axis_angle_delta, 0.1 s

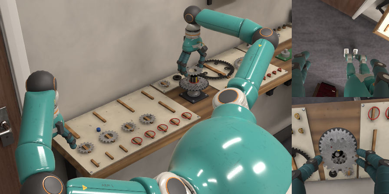R 383 -572 973, 0 1 -100, 39 92 1, 73, tips 0 -48 146, 12 42 147, -12 42 147. L 399 252 1105, 0 0 -100, 0 -100 0, 126, tips 0 75 145, 12 -74 147, -12 -74 147. Base. Camera -331 964 1913, 44 -72 -53, -87 -50 -5

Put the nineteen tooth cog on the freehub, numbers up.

right position: -0.3 -0.3 -1.5; rotation: 0.52 -0.10 0.85 0.6; gripper: 5.9; thumb: 0.0 0.9 0.0; index: 0.0 -0.7 0.0; middle: 0.0 -0.6 0.0
left position: 0.0 0.0 0.0; rotation: 0.96 0.28 -0.07 0.1
base: 0.0 0.0 0.0
